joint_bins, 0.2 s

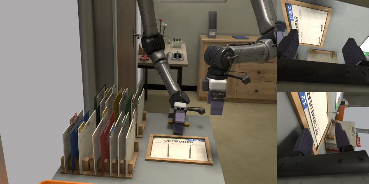R joints -18 -7 -25 61 45 40 40, 294 -40 51, 96 -3 -29, 30 8 95, 48. L joints 33 16 -56 86 35 -93 -41, 472 69 216, 0 0 -100, 100 -3 0, 94. Torso joints 601. Camera 1449 -102 593, -94 -9 -32, -10 100 0

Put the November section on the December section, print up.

115 134 130 152 126 103 106 36 128 128 128 128 128 128 128 255 128
